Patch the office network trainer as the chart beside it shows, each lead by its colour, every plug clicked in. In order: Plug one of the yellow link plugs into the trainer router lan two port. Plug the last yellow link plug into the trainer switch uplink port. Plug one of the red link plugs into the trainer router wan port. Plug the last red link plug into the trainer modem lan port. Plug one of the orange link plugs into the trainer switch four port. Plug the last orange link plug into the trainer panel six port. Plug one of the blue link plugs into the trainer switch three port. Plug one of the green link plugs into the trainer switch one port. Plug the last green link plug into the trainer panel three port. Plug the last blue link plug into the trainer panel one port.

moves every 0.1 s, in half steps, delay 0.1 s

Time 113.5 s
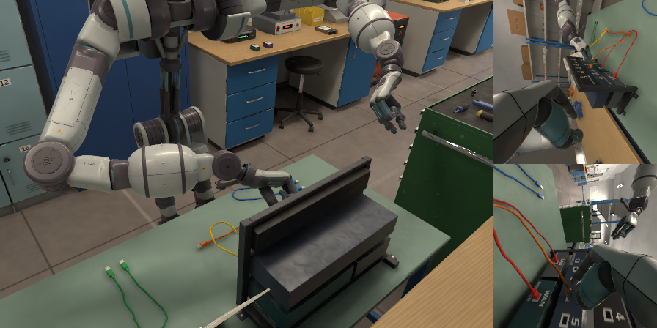C535 R541691471557562446575489565005t522540653i526575656m509555579e379655460 L625647522546564438577506563012t521465653i523419655m509446593e593577673

R426488535497546501500t500495500m500499510e456576574
R420498525497552501500t500498500i498502499m499500508
R416502516497554501500m499500506
R415506510495556501500m500500503
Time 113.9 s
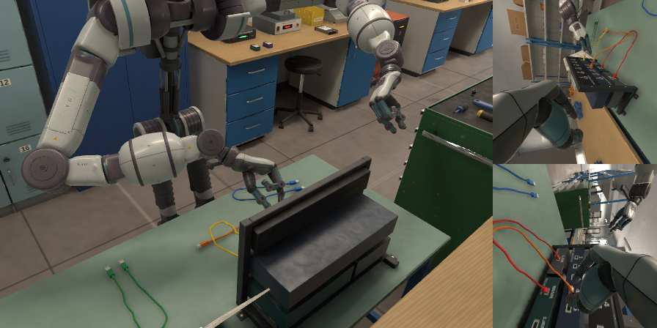C535 R524690477537562431591490540013t521534653i523581655m509554590e370670476 L625647522545564438577506563012t521465653i523419655m509446593e593577673

R414512505495556501500m500500502
R415516503496556502500
R417518499496556502500
R417518499497556505500e500546574
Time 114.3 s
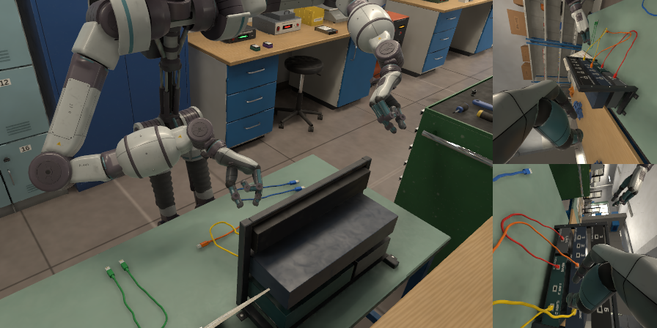C535 R505692477508561421599490503013t521534653i523581655m509554592e366681493 L625647522546564438577506563012t521465653i523419655m509446593e593577673

R418522498497556505500m500500501e503540569
R419524496497556505500e506538569
R419530496497556505500e509538568
R424540495497556505500e511534564
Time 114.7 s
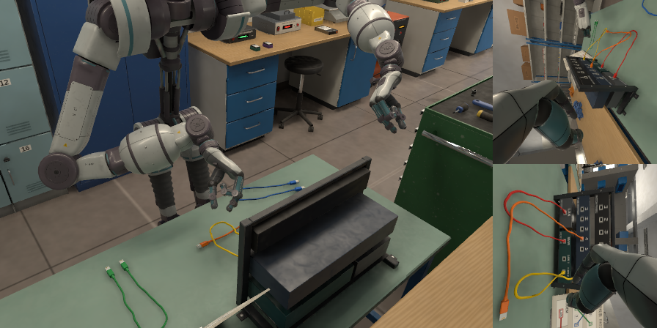C535 R486697476476561424593492465013t521535653i523581655m509554593e365689507 L625647522546564438577506563012t521465653i523419655m509446593e593577673

R432550492498556503500e517532561
R460566493498556503500e543544581
R488584493500554504500e571558623
R514588496500546504500e588558643
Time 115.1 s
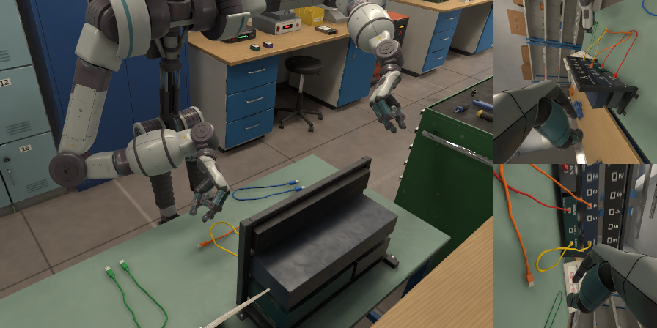C535 R473708475448560439573493432013t521535653i523581655m509554593e372697524 L625647522546564438577506563012t521465653i523419655m509446593e593577673

R525584501500536504500e586540614
R525570505498522503500
R521550503
R512528500
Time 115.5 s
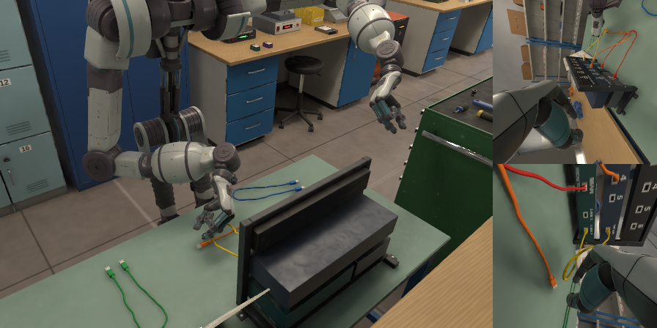C535 R477723476434558452555495417013t521535653i523581655m509554593e386703540 L626647523546564438577506563012t521465653i523419655m509446593e593577673

hold
hold
R502500501
hold
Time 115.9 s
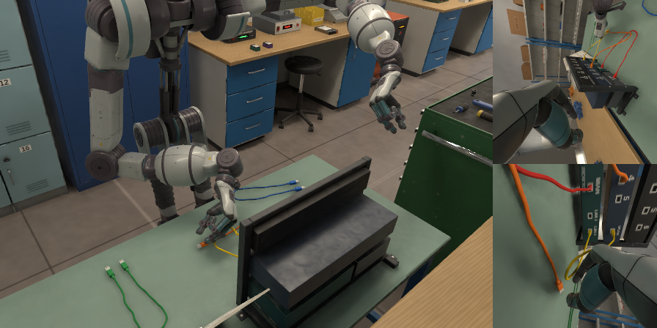C535 R478726476435558452556494417013t521535653i523581655m509554593e386703540 L625647522546564438577506563012t521465653i523419655m509446593e592577673

hold
hold
R503514502
R507528504
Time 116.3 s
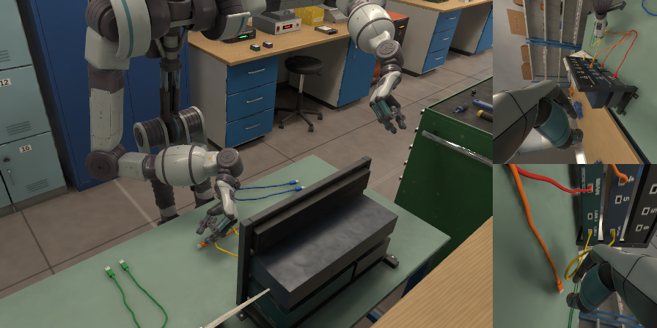C535 R478727476435559452556494417013t521535653i523581655m509554593e386703540 L625647522546564438577506563012t521465653i523419655m509446593e593577673

R507536504502500501500
R504534500
R503528499
R500520500501498498500
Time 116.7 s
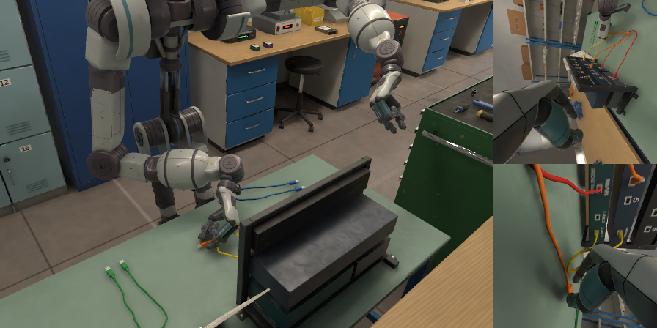C535 R479734476434558452556495417013t521535653i523581655m509554593e387703541 L625647522546564438577506563012t521465653i523419655m509446593e593577673

hold
R499504502
hold
R500502500
Rt502501500i500499500
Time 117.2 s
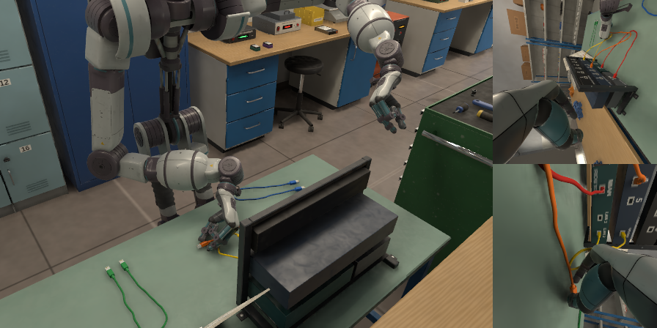C535 R479735476435559452556495418012t520535653i523581655m509554593e386703542 L625647522546564438577506563012t521465653i523419655m509446593e593577673

Rt502504500i501496500
hold
Rt502504500i501495500
Rt501504500i500495500
Rt501504500i500494500
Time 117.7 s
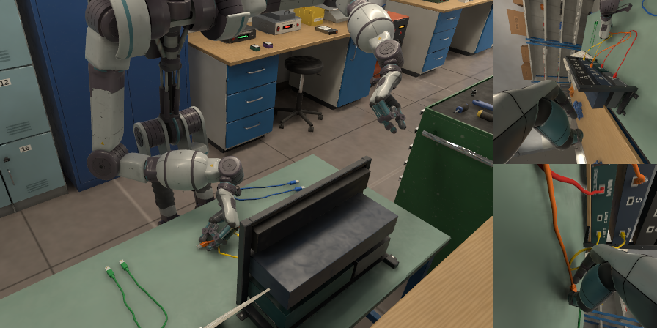C535 R479735476435559452556495418007t520539653i523579655m509554593e386703542 L625647522546564438577506563012t521465653i523419655m509446593e593577673

Rt501504500i501494500
Rt501504500i501492499
Rt501504500i501491499
Rt501499500i501494499
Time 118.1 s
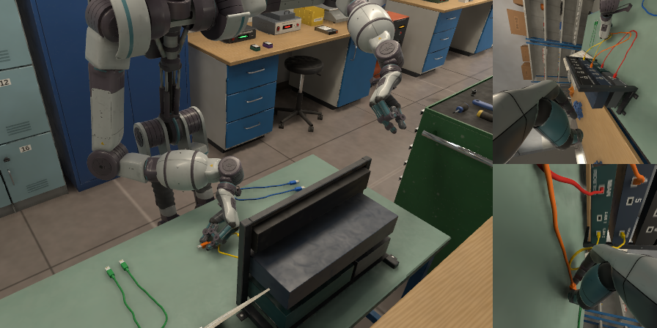C535 R479734476435559452556495418002t521542653i523575656m509554593e386703542 L625647522546564438577506563012t521465653i523419655m509446593e593577673

Rt501506498i502490497m500500499
Rt502512497i503484495m500500496
Rt502517495i503480493
Rm500500496
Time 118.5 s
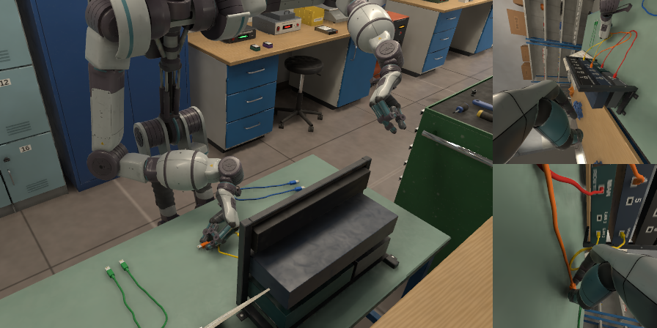C535 R479734476435559452556494418000t521544653i524574656m509554590e386703542 L625647522546564438577506563012t521465653i523419655m509446593e593577673

Rm500500496
Rm500500496
Rm500500496
R497500501
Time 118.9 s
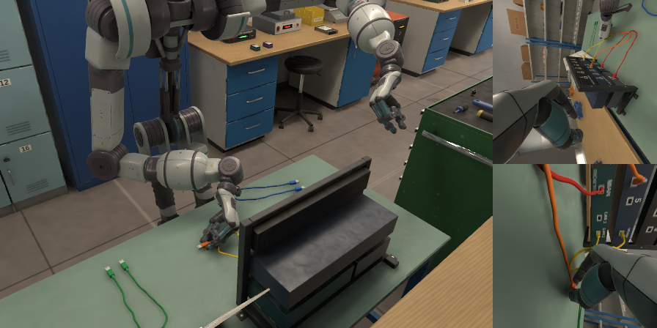C535 R479734476435559452556494418000t520545653i524573656m509554585e386703542 L625647522546564438577506563012t521465653i523419655m509446593e593577673

R497488501m500500496
R494472506503498502500
R477462523513490505500t502510498i502486496m500500496e467494497
R456462543523480512500t502506498i501490497m500501497e439490497
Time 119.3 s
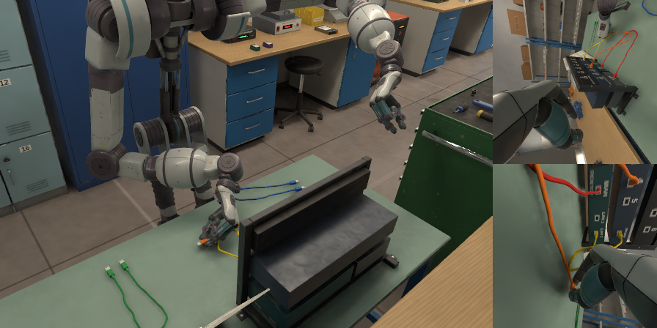C535 R478730478436560452559499419000t519544653i524573656m509554581e384703541 L626647522546564438577506563012t521465653i523419655m509446593e592577673

R448454553530468516500t503508498i502489497
R457440549533462515500t503511497i502487496m500501499
R480420530532458512500t503513497i503485496
R504406509530456508500t503514496i503484495e489488447
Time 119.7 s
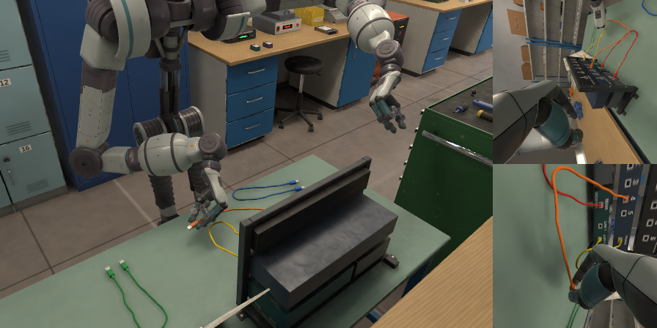C535 R470718488443565449577521440000t520543653i524572656m509555579e370700539 L625646522546564438577506563012t521465653i523419655m509446593e592577674

R521402492526454506500t503515495i503483494e509490431
R531404479524452503500t503516495i502482493e520488423
R539412470519450500500
R544418461516448496500
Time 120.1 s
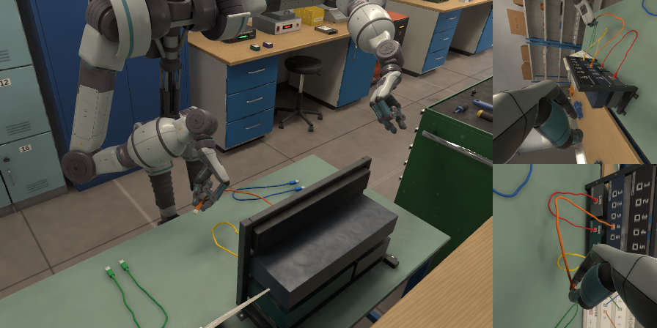C535 R476698484461572443592530474000t519543653i524571656m509555579e372697523 L626647522546564438577506563012t521465653i523419655m509446593e592577673

R548428454512448491500
R552432447508448486500
R555440442503448483500
R556446438500448481500
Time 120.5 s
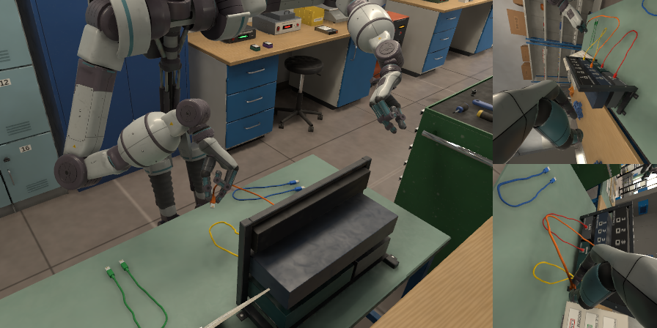C535 R488684474489577437597523512000t519543653i524571655m509555579e373690506 L625647522546564438577506563012t521465653i523419655m509446593e592577673

R555452435496448479500
R556456433494450475500e465454437
R557462431490452471500e462456450
R558470430488454470500e465458454
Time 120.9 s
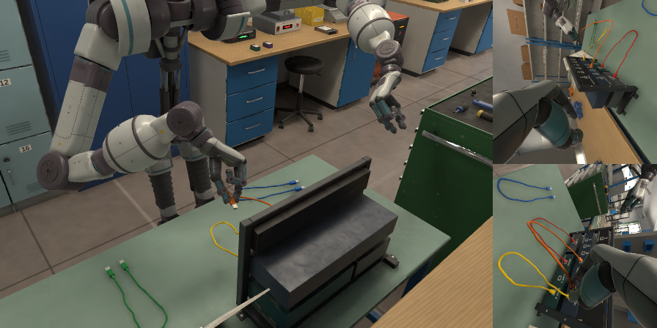C535 R501675461524573436589510545000t519543653i524571655m509555579e367681492 L625647522546564438577506563012t521465653i523419655m509446593e593577673

R556484429486462473500e475462460
R552494431488470477500e489470468
R542504446493482484500e502484478
R528508461
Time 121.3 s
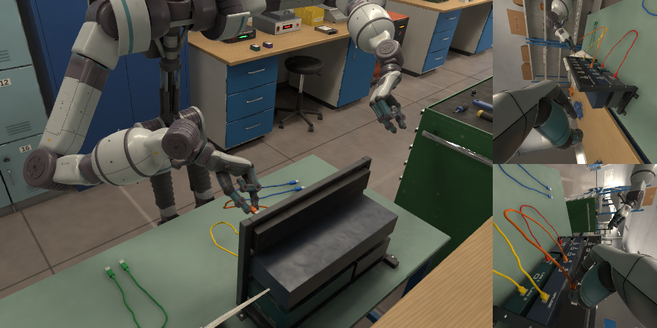C535 R513672448548563438578502562000t519543653i524571655m509555579e366675485 L625646522546564438577506563012t521465653i523419655m509446593e592577673

R516508481
Rt504514496i502485495
Rt504509498i502490497
R498500499t504508498i502491497
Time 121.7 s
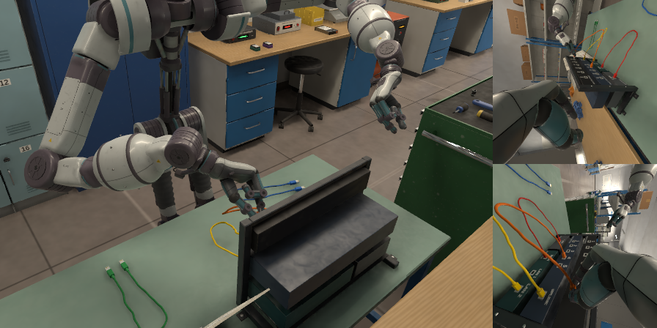C535 R515673445549562438578501563000t519543653i524572656m509555579e367675484 L625647522546564438577506563012t521465653i523419655m509446593e593577673

hold
Ri501491497
R501500498t502508498
R501500498
